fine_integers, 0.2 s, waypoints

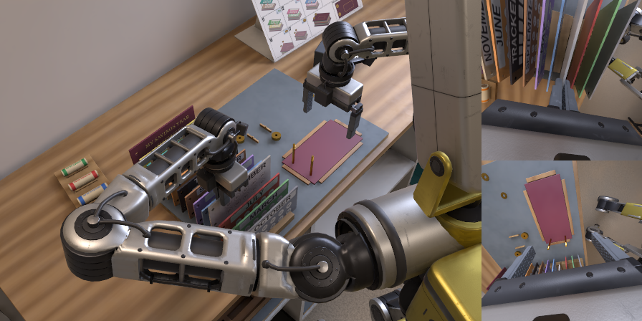R 434 -18 177, 0 1 -100, -90 -43 -1, 110. L 348 266 139, 0 0 -100, -90 -43 0, 3. Base. Camera -220 398 956, 61 -19 -77, -35 -94 -5
43384,-1824,17731,-26475,16734,60,11000,34752,26622,13940,-26546,16736,-35,293,0,0,0

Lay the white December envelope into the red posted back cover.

43371,-1830,17736,-26474,16732,58,11000,34782,26615,18337,-26550,16746,0,8,0,0,3
